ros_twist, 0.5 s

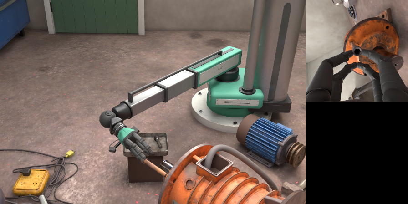R 446 813 292, -71 67 -21, -13 -42 -90, 15, tips 17 -14 145, 18 17 147, -18 5 145, -18 -5 145. Camera 349 1907 1184, 6 -86 -51, -100 -6 -1

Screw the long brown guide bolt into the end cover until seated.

twist: {linear: {x: -0.003, y: -0.009, z: 0.003}, angular: {x: 0.01, y: 0.02, z: 0.00}}
gripper: {position: 0.000}
thumb: {thumb_x: 0.000, thumb_y: 0.000, thumb_z: 0.000}
index: {index_x: 0.000, index_y: 0.002, index_z: 0.002}
middle: {middle_x: 0.000, middle_y: 0.000, middle_z: 0.000}
ring: {ring_x: 0.000, ring_y: 0.000, ring_z: 0.000}
